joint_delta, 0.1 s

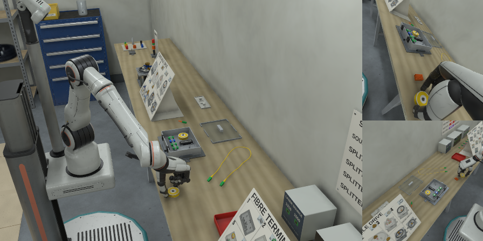R joints 59 16 111 18 78 -143, 400 -311 23, 0 0 -100, 76 65 0, 25, tips 21 34 176, 21 99 178, 9 62 105, -14 57 94, -30 56 85. Torso joints 405. Base. Camera 189 -1406 952, 21 85 -48, 97 -25 -4

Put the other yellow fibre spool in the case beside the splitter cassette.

R500500500500500500484t501504499i501495499m500500498r500500498l500500498 B500500500
